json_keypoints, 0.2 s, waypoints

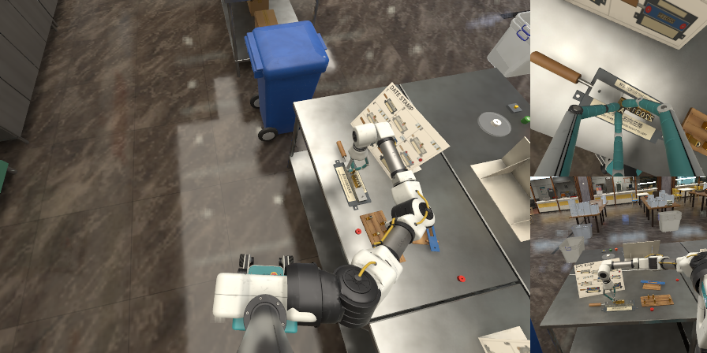R 599 -430 926, -2 -19 -98, -97 -23 7, 8, tips 0 -4 198, 13 7 199, -11 6 199. Base. Camera 39 -7 1997, 42 2 -91, 4 -100 -1
{"arm": {"points": [602.2, -408.2, 1044.2, 612.9, -427.2, 925.4, 585.6, -433.8, 927.3], "thumb": [0.0, -3.9, 198.3], "index": [13.0, 6.7, 198.9], "middle": [-11.5, 5.8, 199.1]}, "base": [0.0, 0.0, 0.000]}

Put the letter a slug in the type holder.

{"arm": {"points": [601.7, -408.5, 1041.5, 609.2, -429.0, 923.1, 589.8, -433.6, 924.4], "thumb": [0.0, 1.1, 196.1], "index": [3.2, 2.5, 195.0], "middle": [-0.6, 1.7, 195.1]}, "base": [-0.1, 0.6, 0.000]}
